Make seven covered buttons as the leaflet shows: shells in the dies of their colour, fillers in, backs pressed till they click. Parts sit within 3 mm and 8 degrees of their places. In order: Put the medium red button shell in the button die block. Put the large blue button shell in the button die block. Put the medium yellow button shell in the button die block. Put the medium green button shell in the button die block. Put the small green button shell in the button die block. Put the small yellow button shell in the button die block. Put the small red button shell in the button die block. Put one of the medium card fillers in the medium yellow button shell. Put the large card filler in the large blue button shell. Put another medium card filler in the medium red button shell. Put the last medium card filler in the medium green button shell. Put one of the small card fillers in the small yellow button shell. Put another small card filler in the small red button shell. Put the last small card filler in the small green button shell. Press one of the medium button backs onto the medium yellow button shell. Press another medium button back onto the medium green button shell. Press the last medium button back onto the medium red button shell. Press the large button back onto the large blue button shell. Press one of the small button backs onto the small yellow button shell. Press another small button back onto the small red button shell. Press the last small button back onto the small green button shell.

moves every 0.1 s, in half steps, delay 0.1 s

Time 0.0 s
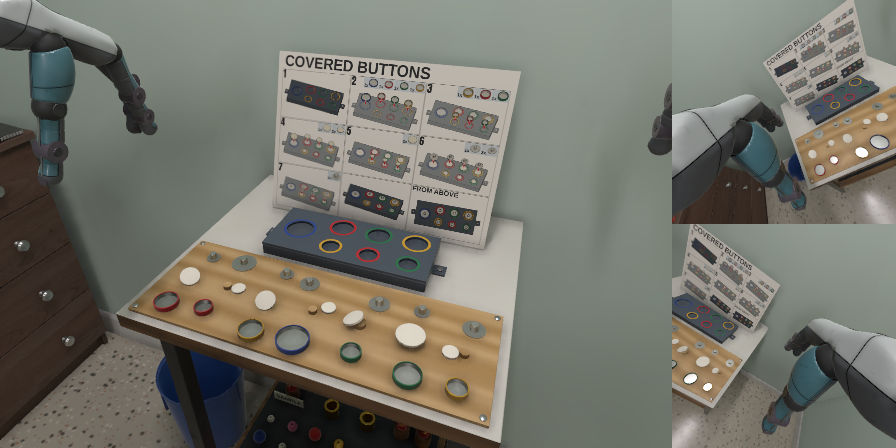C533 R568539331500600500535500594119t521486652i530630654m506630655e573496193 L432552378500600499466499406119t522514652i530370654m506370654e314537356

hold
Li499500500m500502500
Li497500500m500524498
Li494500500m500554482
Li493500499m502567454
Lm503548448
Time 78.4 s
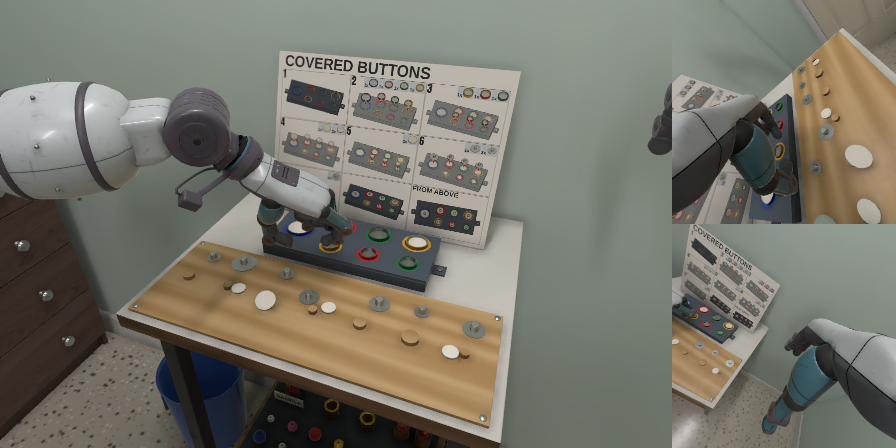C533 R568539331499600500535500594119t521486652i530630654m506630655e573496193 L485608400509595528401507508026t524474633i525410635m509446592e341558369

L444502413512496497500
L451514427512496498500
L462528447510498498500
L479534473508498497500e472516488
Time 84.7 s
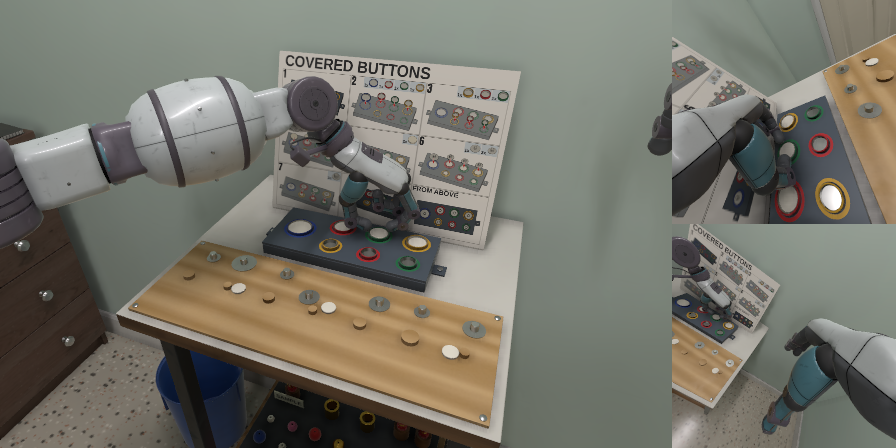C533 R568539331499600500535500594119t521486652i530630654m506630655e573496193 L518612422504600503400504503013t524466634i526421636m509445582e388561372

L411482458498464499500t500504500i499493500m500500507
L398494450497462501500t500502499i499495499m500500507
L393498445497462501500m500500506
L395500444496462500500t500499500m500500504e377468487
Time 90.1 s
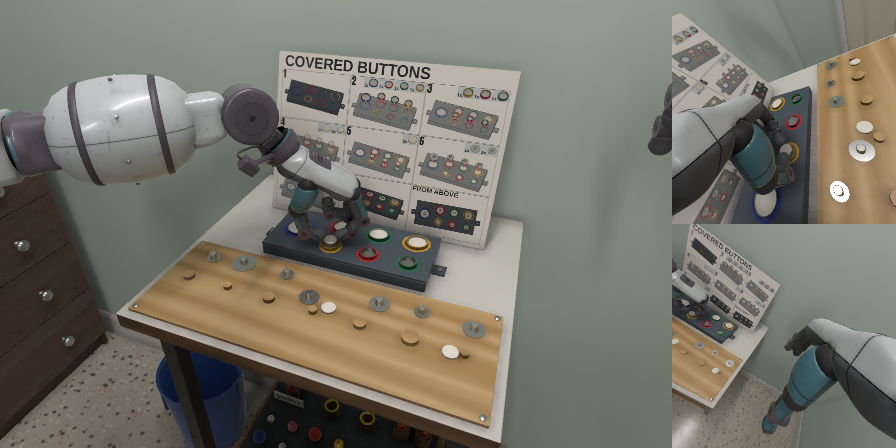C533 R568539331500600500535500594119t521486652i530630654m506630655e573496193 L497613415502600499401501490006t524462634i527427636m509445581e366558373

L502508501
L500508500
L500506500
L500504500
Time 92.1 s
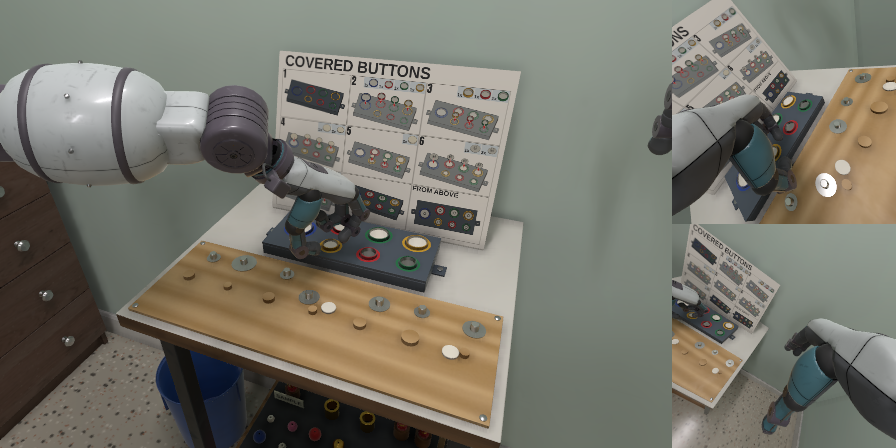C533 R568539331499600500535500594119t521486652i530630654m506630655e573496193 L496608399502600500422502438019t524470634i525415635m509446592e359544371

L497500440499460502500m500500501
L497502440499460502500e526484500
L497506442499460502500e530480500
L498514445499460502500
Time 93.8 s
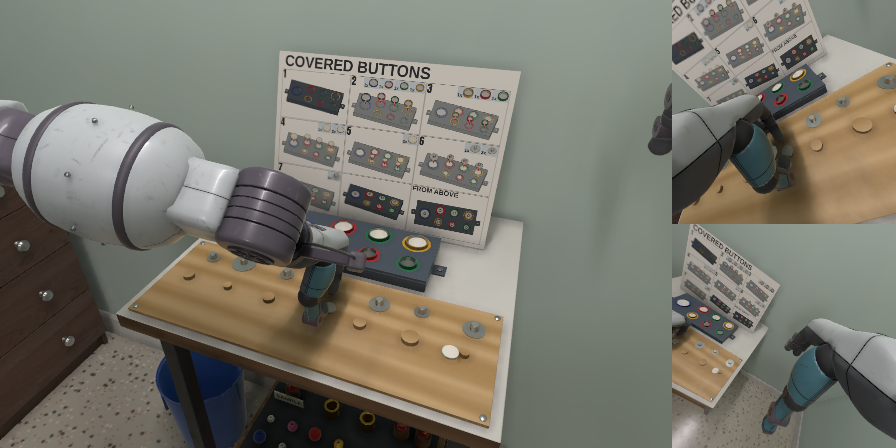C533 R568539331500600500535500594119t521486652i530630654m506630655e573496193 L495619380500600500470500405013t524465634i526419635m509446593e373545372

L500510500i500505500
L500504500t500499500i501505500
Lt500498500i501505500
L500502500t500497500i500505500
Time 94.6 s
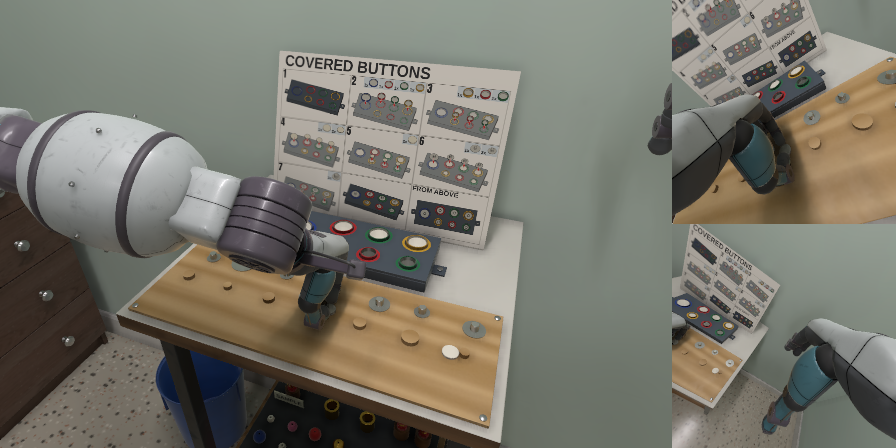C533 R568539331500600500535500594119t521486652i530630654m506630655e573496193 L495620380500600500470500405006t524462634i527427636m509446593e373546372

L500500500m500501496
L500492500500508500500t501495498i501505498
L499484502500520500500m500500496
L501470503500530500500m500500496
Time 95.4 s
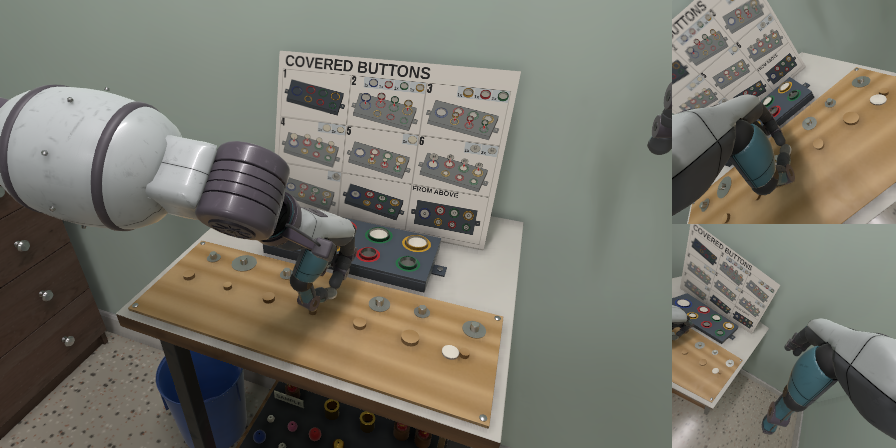C533 R568539331500600500535500594119t521486652i530630654m506630655e573496193 L496611383500600501440501420006t524463634i527427636m509446583e365541372

L530480548499540497500
L532494553499540497500
L534500554499540497500e510512502
L534500554499540497500
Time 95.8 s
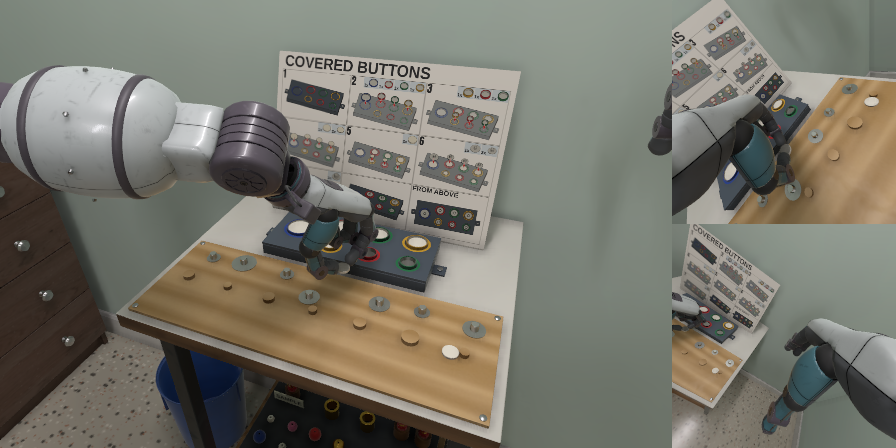C533 R568539331500600500535500594119t521486652i530630654m506630655e573496193 L503608392501600500420501440006t524463634i527427636m509445582e366542372

L534500552501542498500
L534502552501542498500
L533506551500540500500
L529512545500540500500
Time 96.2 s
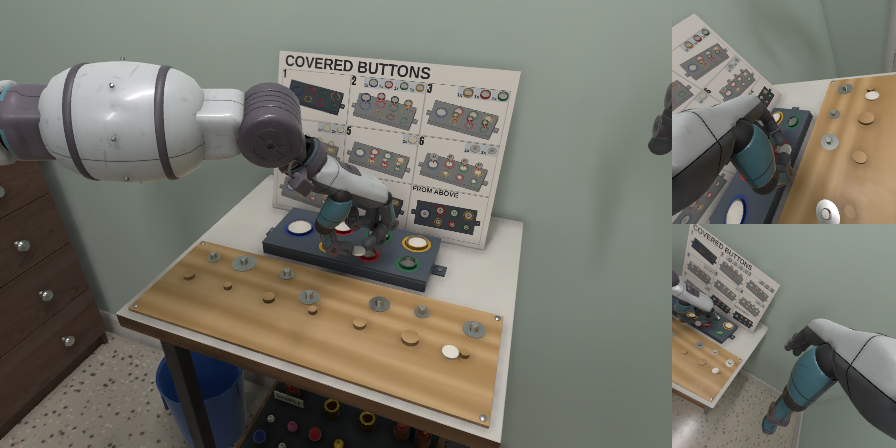C533 R568539331500600500535500594119t521486652i530630654m506630655e573496193 L510608403501600500406501465006t524463634i527427636m509445582e372548372

L522518535501540498500
L515520522501532498500
L506516511501524498500
L504510502e511510500
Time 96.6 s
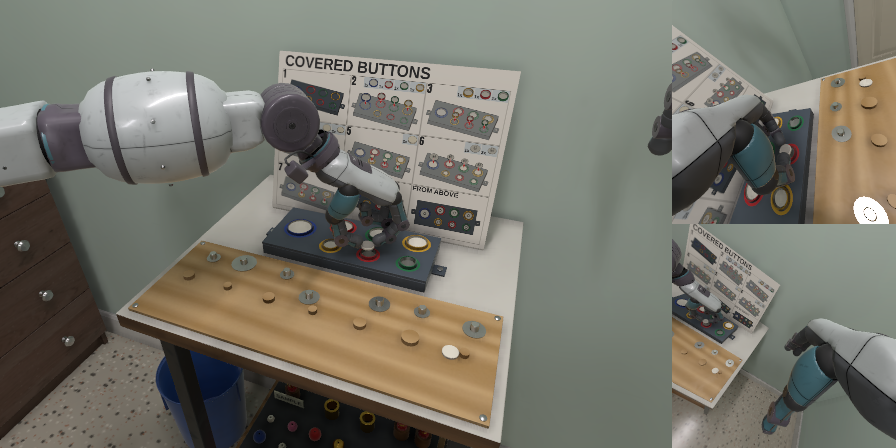C533 R568539331500600500535500594119t521486652i530630654m506630655e573496193 L513612408502600499401501488006t524463634i527427636m509445582e378556373

L502506501
L500502500
hold
hold
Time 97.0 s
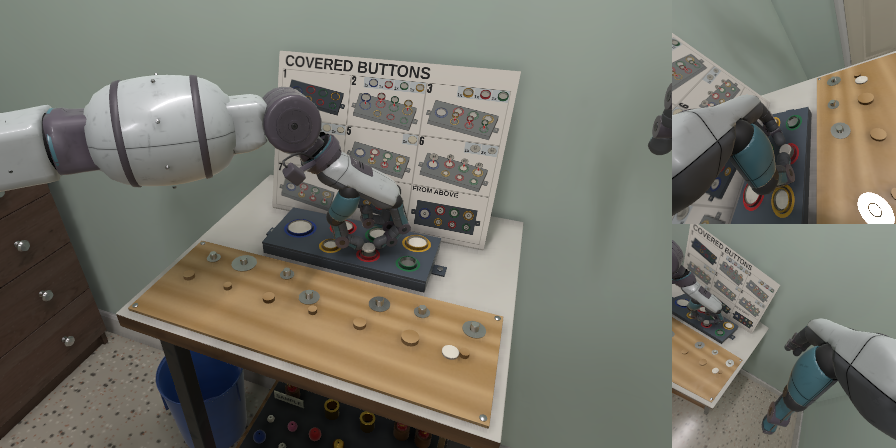C533 R568539331500600500535500594119t521486652i530630654m506630655e573496193 L513613408502600499401502489006t524463634i527427636m509445582e379556373

hold
L502504501
L502506501
L502508501
L500506500
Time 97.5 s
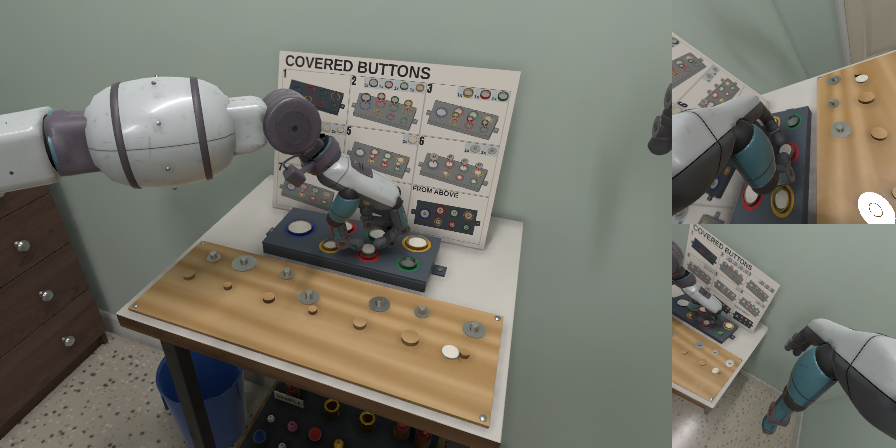C533 R568539331500600500535500594119t521486652i530630654m506630655e573496193 L513614408502600499401502489006t524463634i527427636m509445582e379557373

L500506500
L500504500
hold
hold
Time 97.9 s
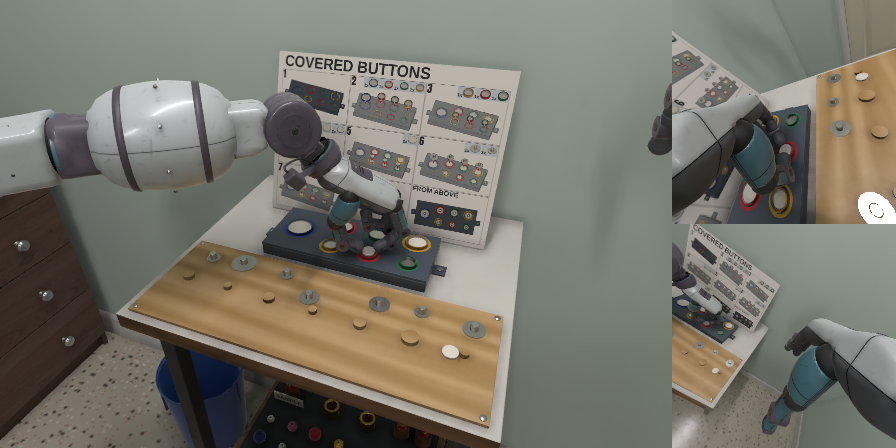C533 R568539331500600500535500594119t521486652i530630654m506630655e573496193 L513615408502600499401502489006t524463634i527427636m509445582e379557373

L500500500499498502500t500498499i500502499
L500498500499494502500t500499500i500501500
L500488500500488500500t500501500i500499500
L500476496500482500500
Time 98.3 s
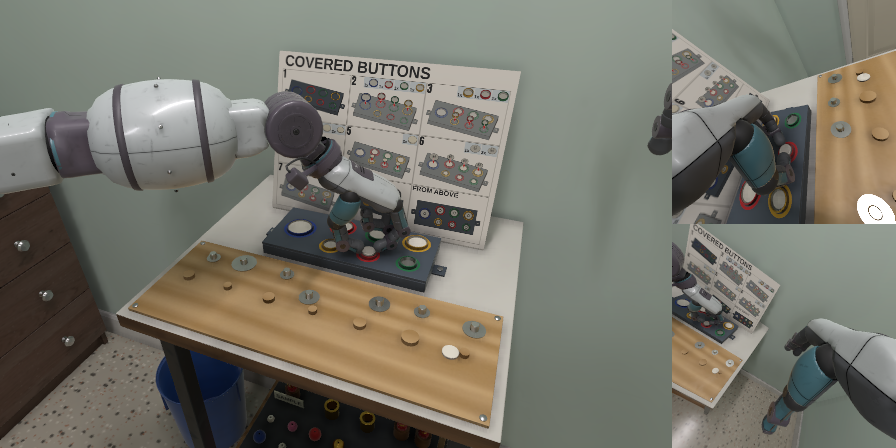C533 R568539331500600500535500594119t521486652i530630654m506630655e573496193 L513614408501600499401501485006t524463634i527427636m509445582e379556373

L508470475500474500500t500502500i500498500
L520472452500468500500t500504500i499493500m500501505e499444497
L533480427500466500500t500506500i499491499m500500507
L541490415502466501500t500507500i499490500m500500508
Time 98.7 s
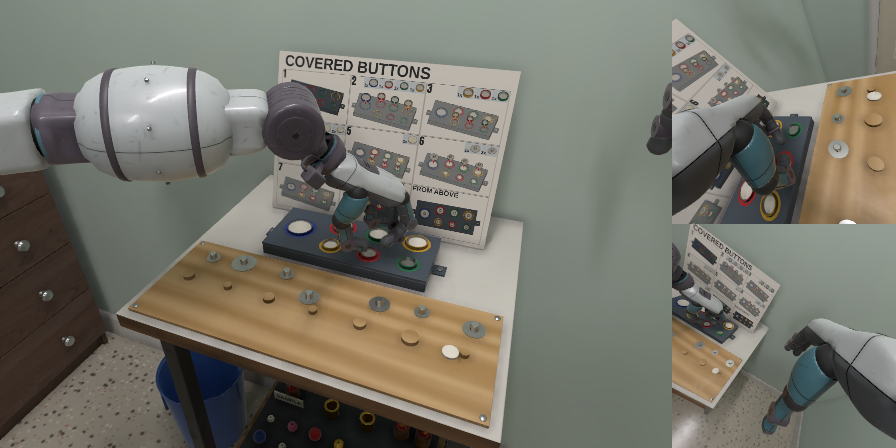C533 R568539331500600500535500594119t521486652i530630654m506630655e573496193 L517609400502600499406501465013t524467633i526421635m509446586e379546372

L543500410502466501500t500504500i499494500m500500506
L543500410500464500500t500501500
L542498407498464499500t500499500m499500502e552468490
L542500407500464500500e565468486
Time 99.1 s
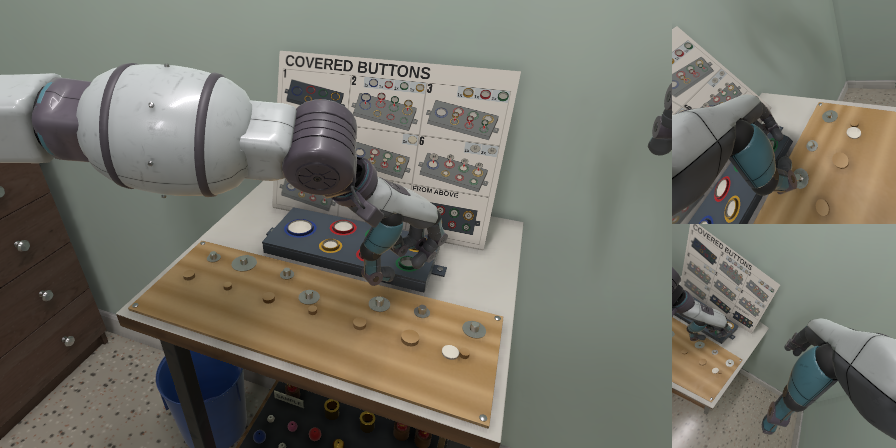C533 R568539331500600500535500594119t521486652i530630654m506630655e573496193 L525608381501600500418501443019t524470633i525415635m509446592e388540371

L542500407500466500500m500500501
L543504410500466500500
L537514424499466502500
L528526440499466502500e574498479
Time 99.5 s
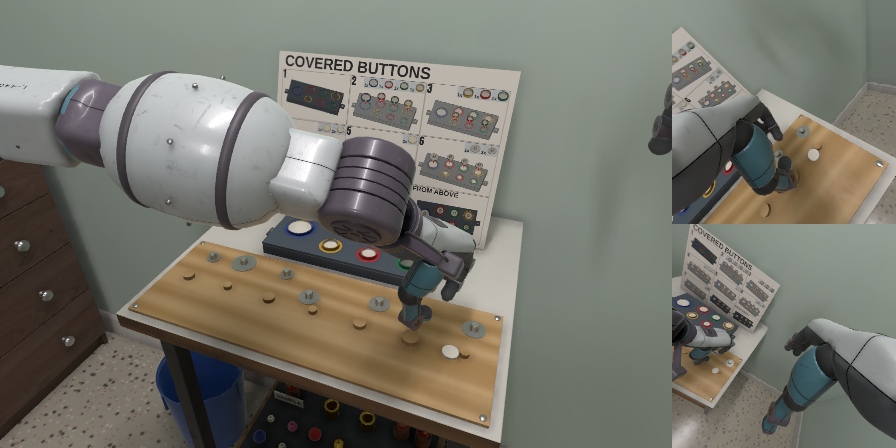C533 R568539331500600500535500594119t521486652i530630654m506630655e573496193 L534609364501600500434501425019t524469633i525415635m509446593e402537367

L516530463500472500500e552504485
L508528482502480501500e533504490
L500520496500488500500
L500510500
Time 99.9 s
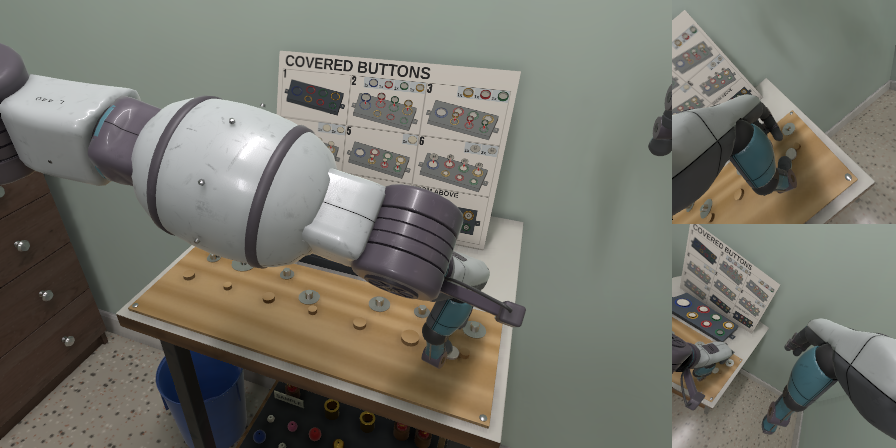C533 R568539331500600500535500594119t521486652i530630654m506630655e573495193 L536615359501600501447501415019t524469633i525415635m509446593e410538365

L500506500
hold
hold
hold
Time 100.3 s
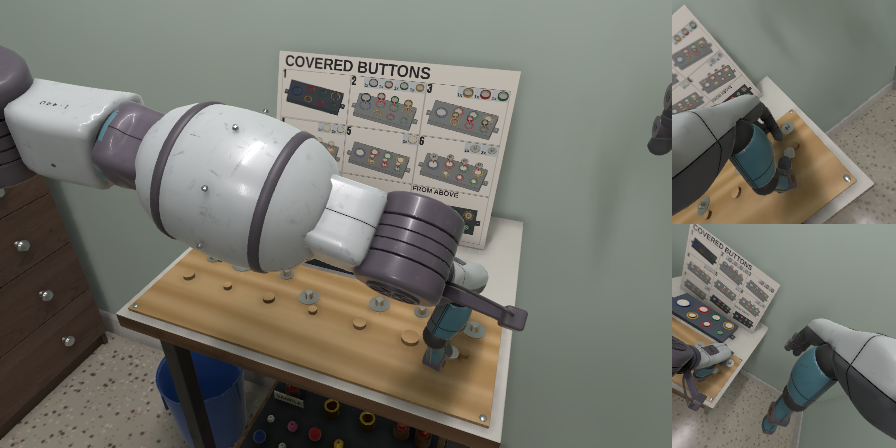C533 R568539331500600500535500594119t521486652i530630654m506630655e573496193 L536615359501600500447501415019t524469633i525415635m509446593e410538365

hold
L500514500t500498500i500502500
L500526500t500495500i501505500
L500528500i501505500
L501516503i501505500
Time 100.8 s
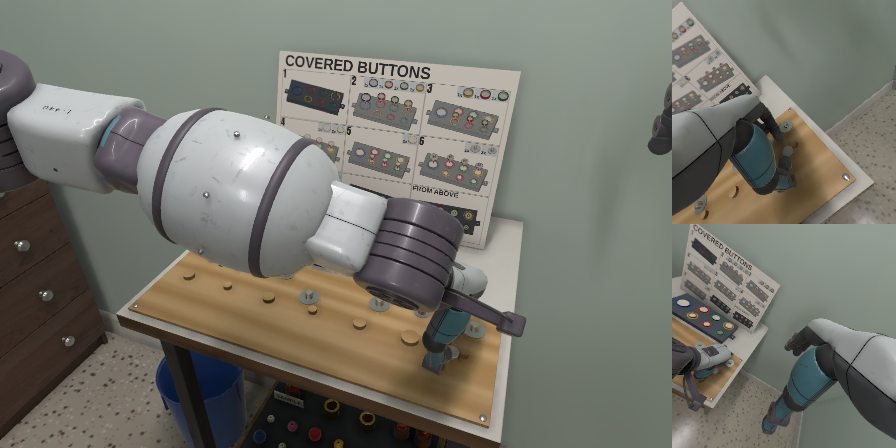C533 R568539331500600500535500594119t521486652i530630654m506630655e573496193 L536619359501600500447501415014t524467633i526418636m509446593e411541365

L499508502t500498500i501505500
L500504500i501505500
Lt499498500i500505500
L500502500t500497500i500505500
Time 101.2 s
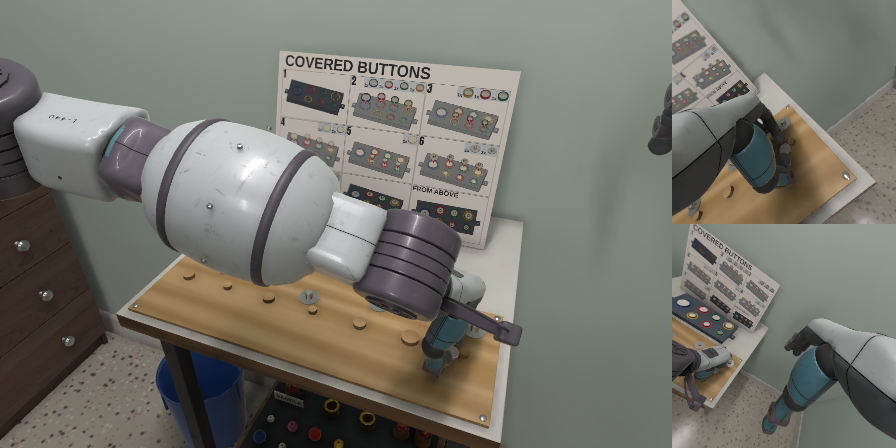C533 R568539331500600500535500594119t521486652i530630654m506630655e573496193 L536620359501600500447501415008t524464634i527424636m509446593e411542365

Lt500496500i500505500
Lt500499500i500502500
Lt500499499i500502499m500500499
Lt501497498i501503498m500500496
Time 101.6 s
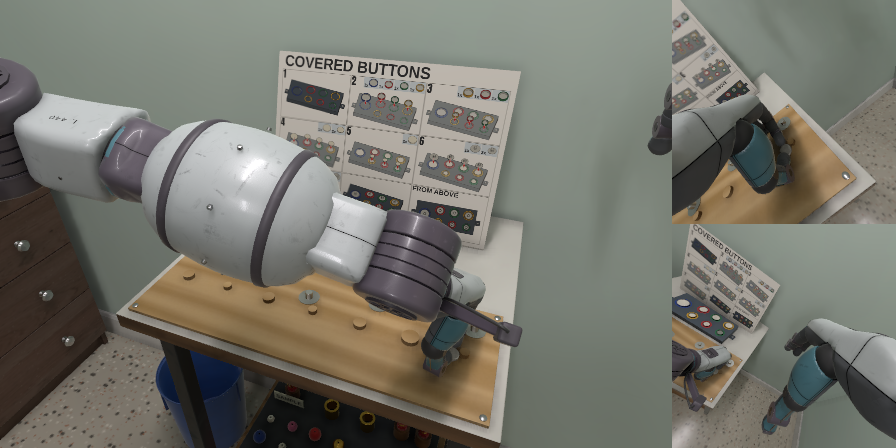C533 R568539331500600500535500594119t521486652i530630654m506630655e573496193 L536620359501600500447501415005t524463634i527427636m509446592e411542366

L500498500499502502500
L500490500500508500500t500495498i501505498m500500496
L502476501500518500500m500500496e486482503
L499458506500526500500m500500496e472472505
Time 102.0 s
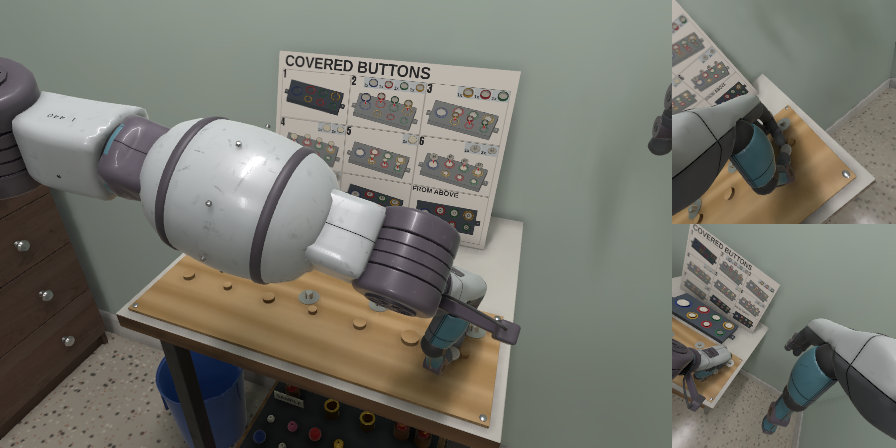C533 R568539331499600500535500594119t521486652i530630654m506630655e573496193 L536619359501600500442501419006t524463634i527427636m509446587e409540366

L498446514500532500500m500500496
L492448538500536500500
L489462563500536500500m500499497
L484480582499536497500e448508515
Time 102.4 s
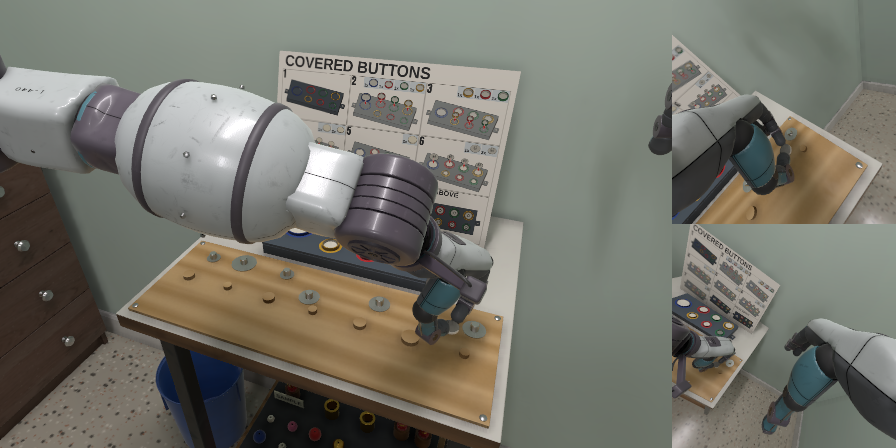C533 R568539331499600500535500594119t521486652i530630654m506630655e573496193 L535609366500600501424501435006t524463634i527427636m509446583e401537368

L485494587499536497500e451516514
L484500589499536497500
L484500589500536500500
L484502589500536500500
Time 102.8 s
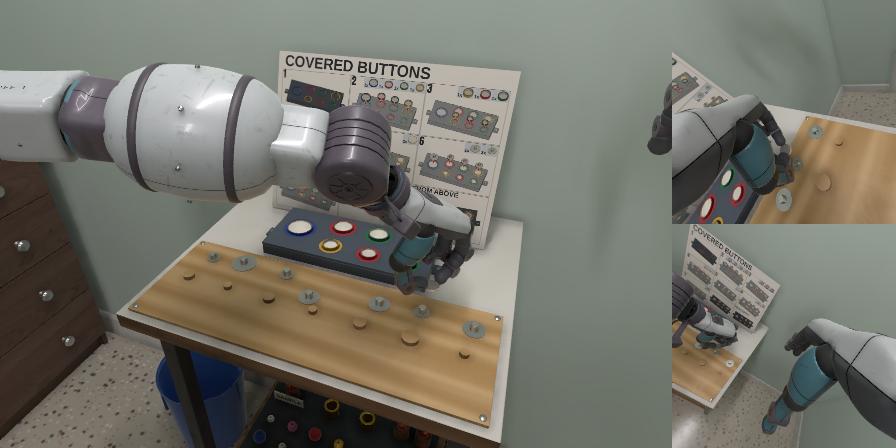C533 R568539331500600500535500594119t521486652i530630654m506630655e573496193 L532608383501600500410501456006t524463634i527427636m509445582e393541370

L485502585500536500500
L487508575501536498500e496542505
L490514563501534498500e506542502
L493520541500528500500e511538500
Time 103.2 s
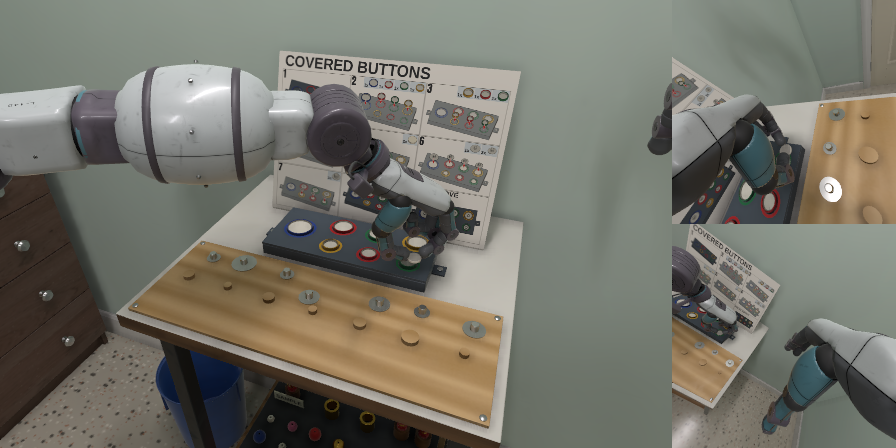C533 R568539331500600500535500594119t521486652i530630654m506630655e573496193 L529609399502600500402501480006t524463634i527427636m509445582e392550371

L498522521500522500500
L501514507
L501508503
L500502500
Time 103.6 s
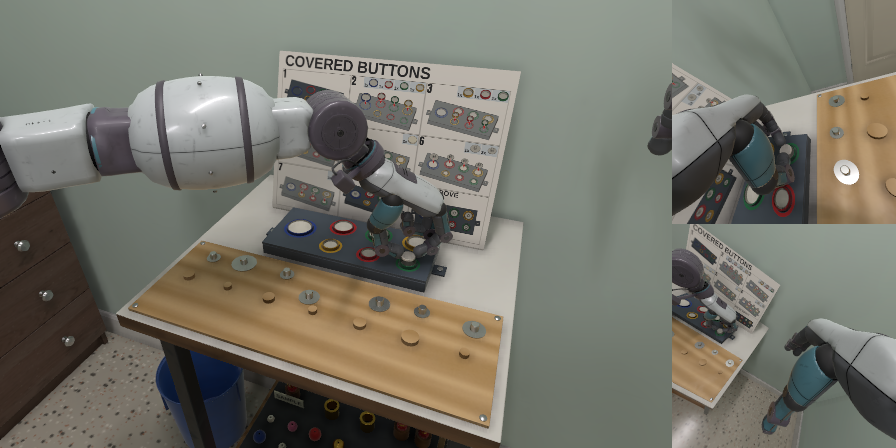C533 R568539331500600500535500594119t521486652i530630654m506630655e573496193 L529612402502600499401502490006t524463634i527427636m509445582e393555371

hold
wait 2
L500504500
L502506501
L502510501
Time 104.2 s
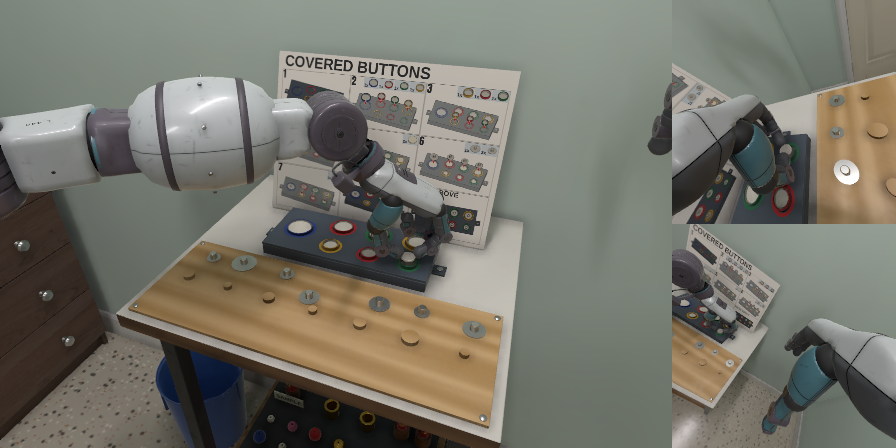C533 R568539331500600500535500594119t521486652i530630654m506630655e573496193 L529613402502600499401502489006t524463634i527427636m509445582e393555371

L502508501
L500508500
hold
L500504500
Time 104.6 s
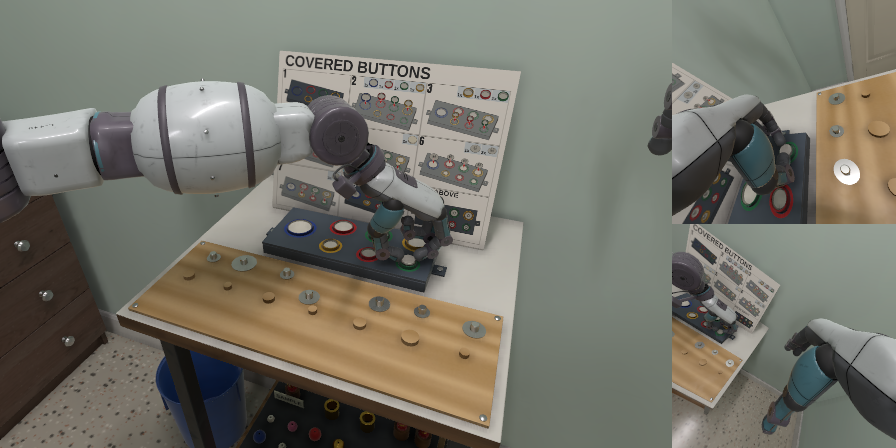C533 R568539331500600500535500594119t521486652i530630654m506630655e573496193 L529615402502600499401502489006t524463634i527427636m509445582e393556371

hold
hold
L500502500500498500500t501496499i501504499m500500499
L498500499500496500500t500499500i500501500
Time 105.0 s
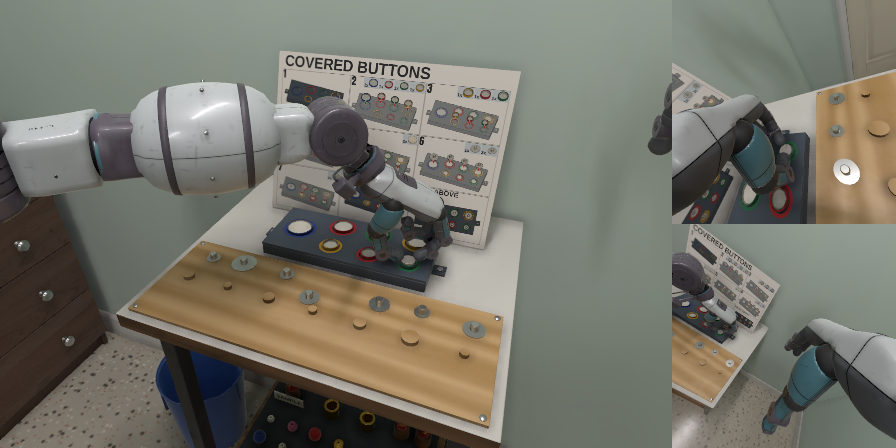C533 R568539331500600500535500594119t521486652i530630654m506630655e573496193 L529615402502600499401502489006t524463634i527427636m509445582e393556371

L498490499500494500500t500501500i500499500m500500501
L502476494m500500501
L515468474501496498500t500502500i500498500e503472499
L528470449502496496500t500503500i499494500m500501504e512468498
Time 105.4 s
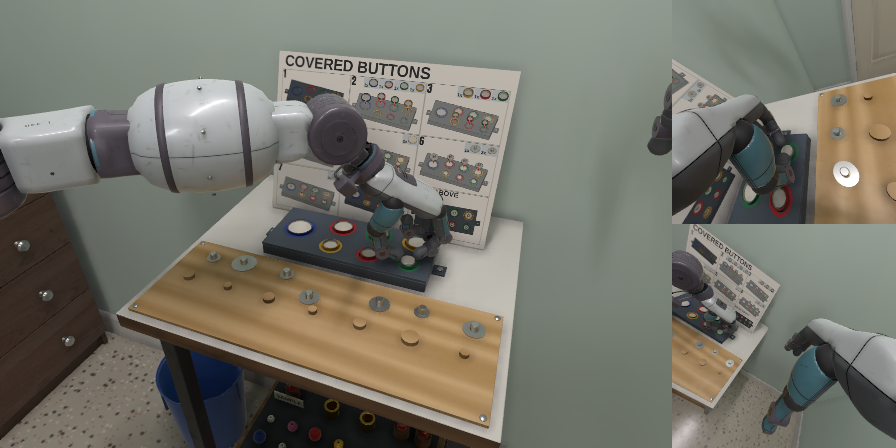C533 R568539331500600500535500594119t521486652i530630654m506630655e573496193 L529612401502600499401502486007t524463634i527427636m509445582e393553371

L541482424502496496500i499494499m500500507e515470496
L548492412501494498500t500500499m500500507
L553500405499494497500t500498500m500500506
L552502409499494497500m500500504
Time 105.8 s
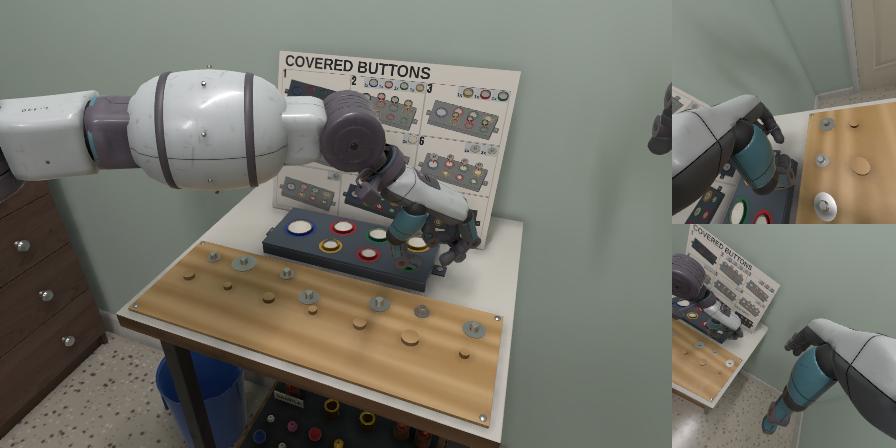C533 R568539331500600500535500594119t521486652i530630654m506630655e573496193 L538609386504600500402504482012t524465633i526421635m509445589e398548370

L545514421500496496500e534486491
L535524439502496496500m500500502e532492492
L521530461501496498500
L510530481
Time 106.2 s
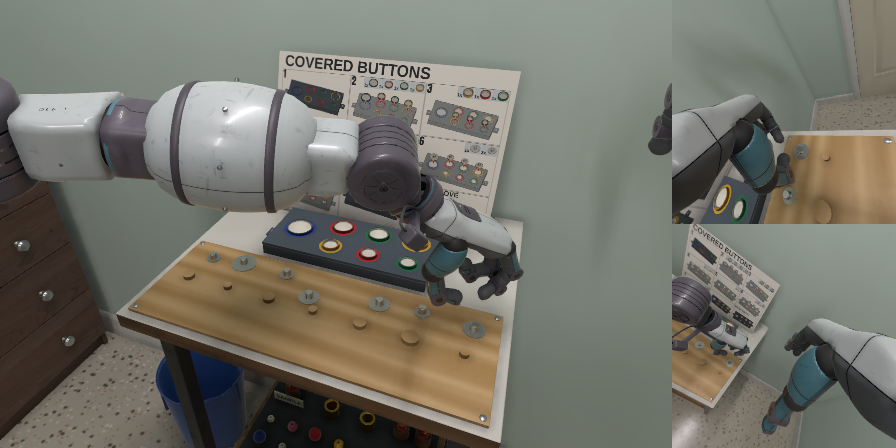C533 R568539331500600500535500594119t521486652i530630654m506630655e573496193 L546612371506600501402506479010t524464634i526421635m509446593e404546368

L504520495499498497500t500500499
L502510501
L499504502
hold
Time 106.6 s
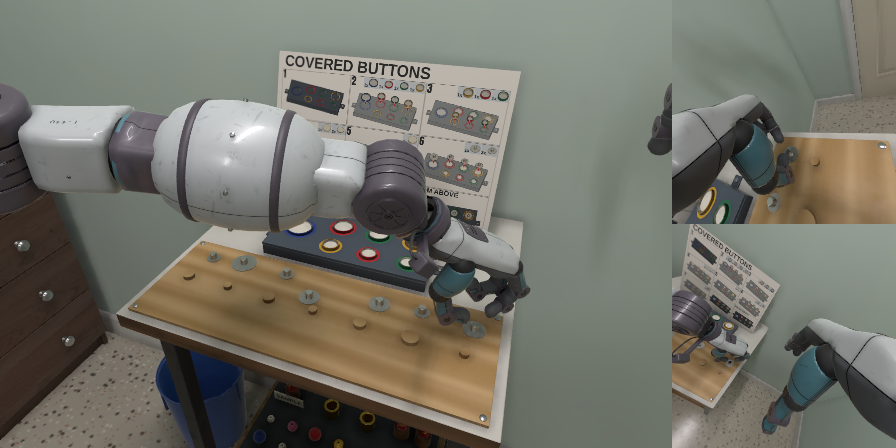C533 R568539331500600500535500594119t521486652i530630654m506630655e573496193 L547615370507600501403507477010t524463633i526421635m509446593e404548368

hold
hold
L500508500t500497500i500503500
L500516500t501496500i501505500
L500518500
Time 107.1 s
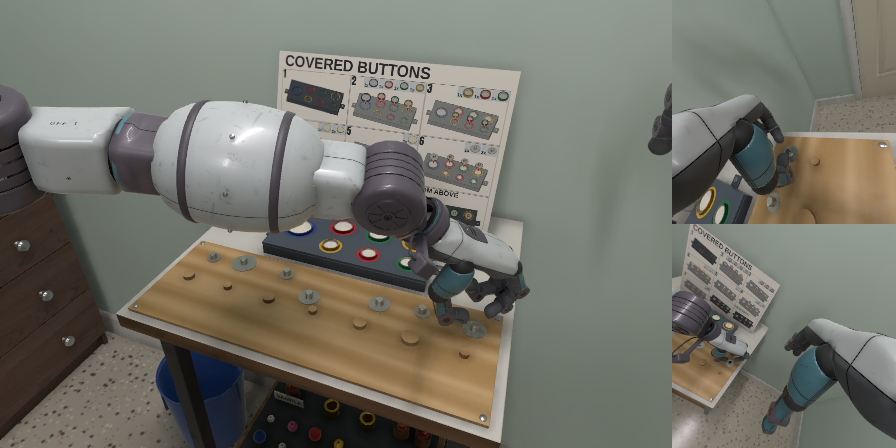C533 R568539331500600500535500594119t521486652i530630654m506630655e573496193 L547617370507600501403507478008t524462633i526422635m509446593e404549368

L500512500t500497500i500505500
L500506500t500498500i500505500
L500504500t500498500
Lt500497500i501505500
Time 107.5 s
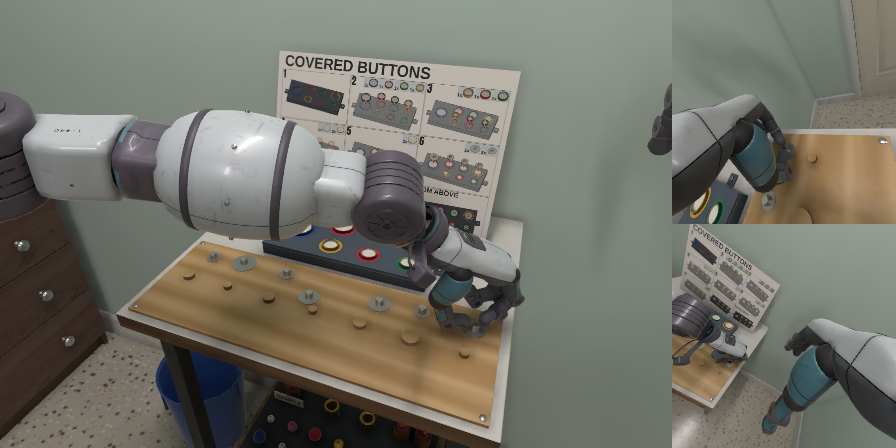C533 R568539331500600500535500594119t521486652i530630654m506630655e573496193 L547619370507600501403507478001t524459633i527428635m509446593e404550368

Lt500496500i501505500
Lt500496500i501505500
Lt500499499i500501499
L500498500t501495497i501504497m500500497
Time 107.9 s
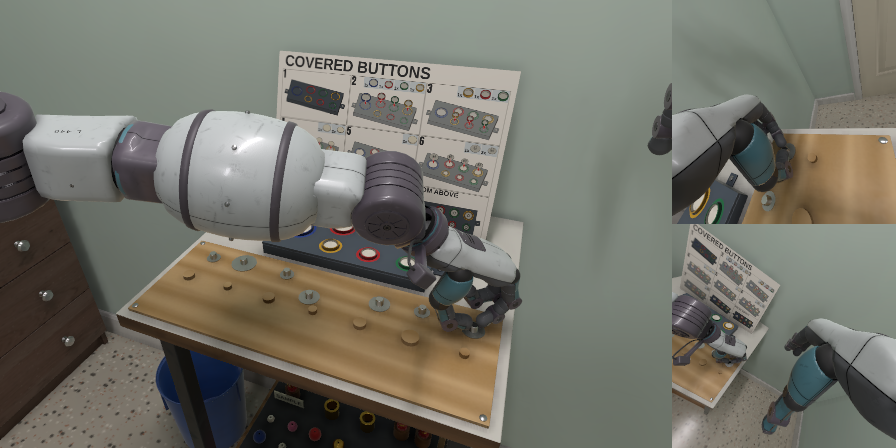C533 R568539331500600500535500594119t521486652i530630654m506630655e573496193 L547619370507600501403507478000t524457634i528432636m509446593e404550368

L500488500500504500500t501492496i501508495m500501496
L497470501500508500500t501491495i501509495
L493448512500512500500t501490496i502510495m500500496e493478501
L488438528500516500500t501489495m500500496
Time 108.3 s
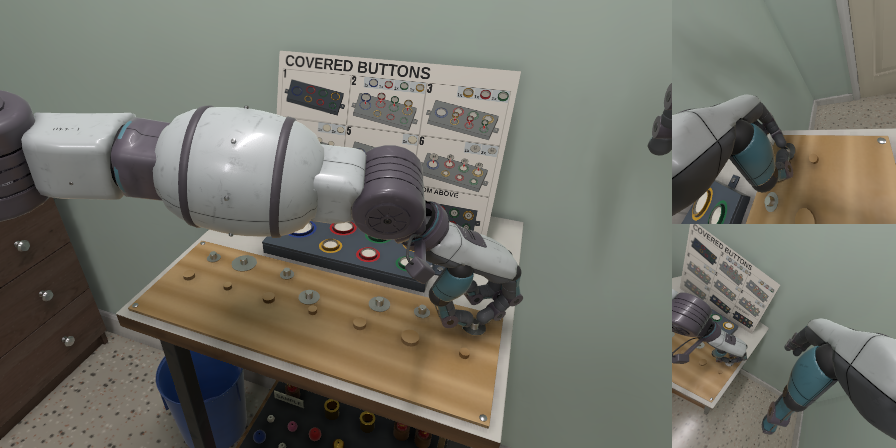C533 R568539331499600500535500594119t521486652i530630654m506630655e573496193 L547615370507600500402507481000t524457633i527431636m509447589e403549368

L480452561500518500500m500500496
L475474589500518500500m500500496
L471494609499516502500e488532503
L470500611499516502500t501490495m500500496e502534501
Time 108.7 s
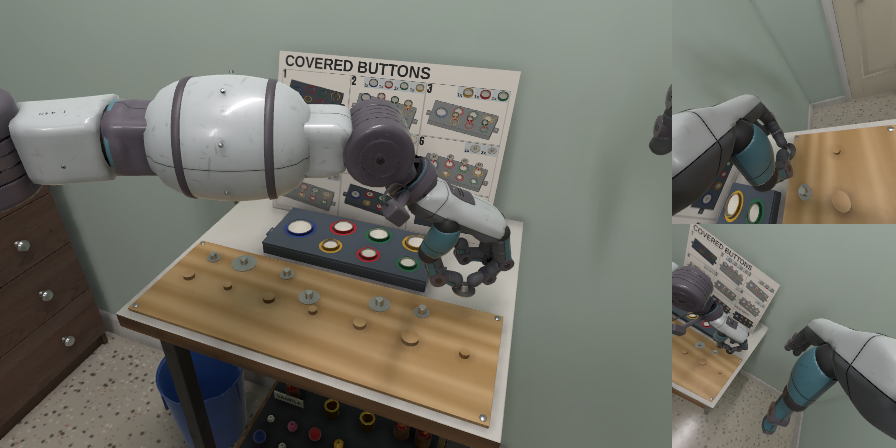C533 R568539331500600500535500594119t521486652i530630654m506630655e573496193 L543606383507600500400507493000t524457633i528431636m509446584e401552369

L470500611500516500500e507534499
L471500607500516500500m500499497e518532494
L474506596500516500500e532526492
L480512578500516500500e535520489
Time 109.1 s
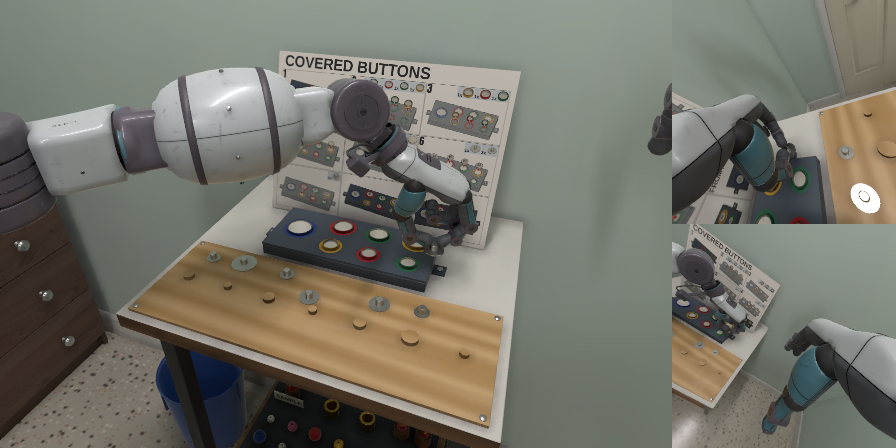C533 R568539331500600500535500594119t521486652i530630654m506630655e573496193 L537607406507600498400507505000t524457633i528431636m509446580e404558368

L488518554502514501500m500499499
L494524530502510501500
L502516512
L500510504
